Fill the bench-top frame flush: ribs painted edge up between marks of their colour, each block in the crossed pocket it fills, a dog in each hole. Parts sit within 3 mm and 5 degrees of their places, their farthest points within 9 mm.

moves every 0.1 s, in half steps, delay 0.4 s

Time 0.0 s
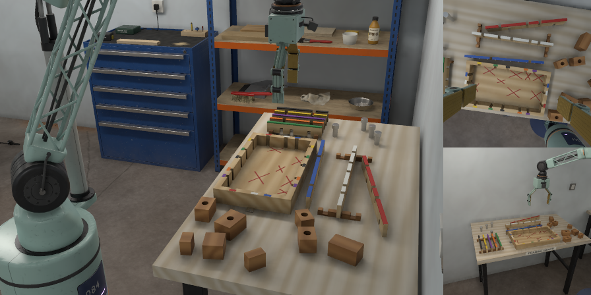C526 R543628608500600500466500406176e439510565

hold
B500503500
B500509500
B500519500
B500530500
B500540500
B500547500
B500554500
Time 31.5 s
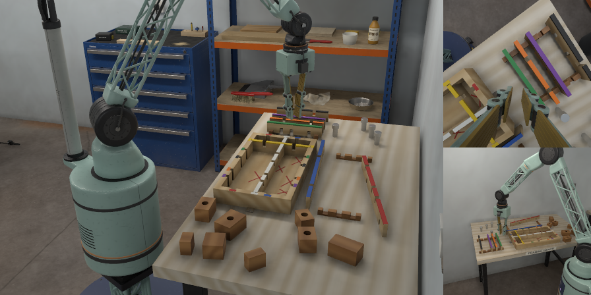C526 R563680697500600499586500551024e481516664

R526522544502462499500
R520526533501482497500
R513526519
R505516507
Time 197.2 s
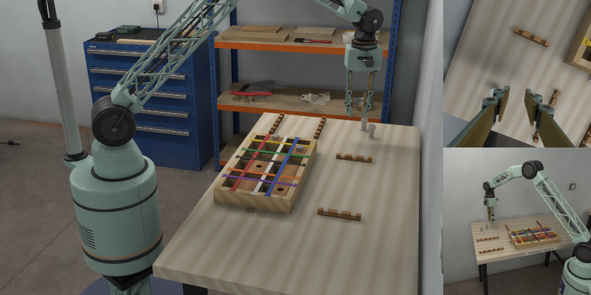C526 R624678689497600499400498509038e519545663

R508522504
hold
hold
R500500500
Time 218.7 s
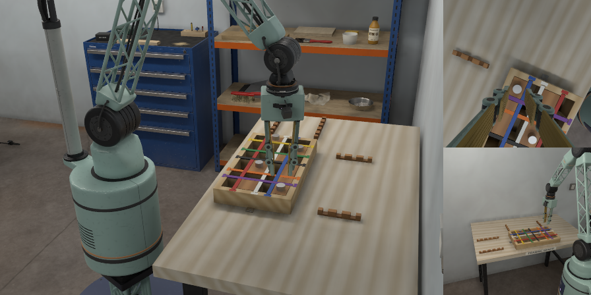C526 R537676579500600500400500509038e462506610

hold
hold
hold
hold
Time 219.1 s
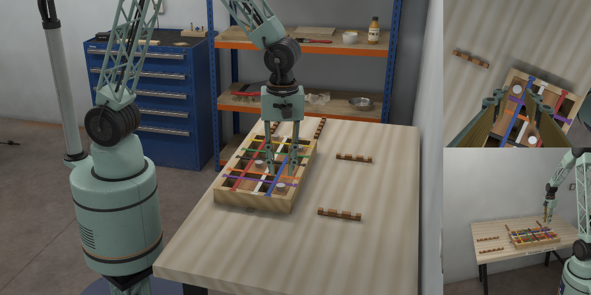C526 R537676579500600500400500509038e462506610

hold
hold
hold
hold
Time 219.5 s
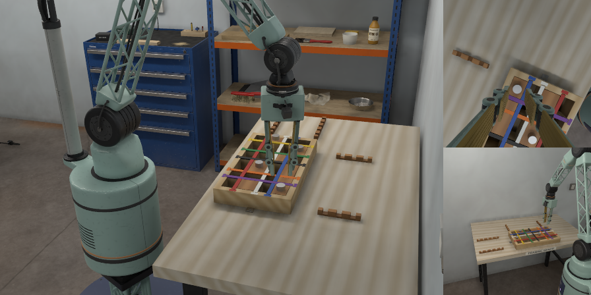C526 R537676579500600500400500509038e462506610

done
